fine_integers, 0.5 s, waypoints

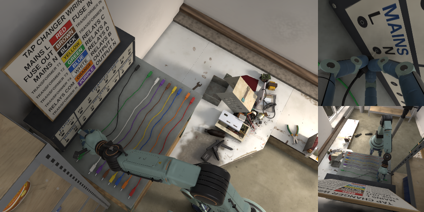R 690 63 60, 79 -11 -60, 27 -82 51, 3, tips 0 -13 145, 2 2 141, -11 6 145. Base. Camera 298 244 1246, 16 -36 -92, -84 -54 7
69043,6268,6008,24288,6934,11619,333,0,-1335,14504,219,196,14096,-1117,605,14537,0,0,0

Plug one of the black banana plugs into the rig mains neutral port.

69979,6296,5980,24295,6927,11620,0,-100,-230,13909,193,205,14110,3,-799,13560,-7,-5,0
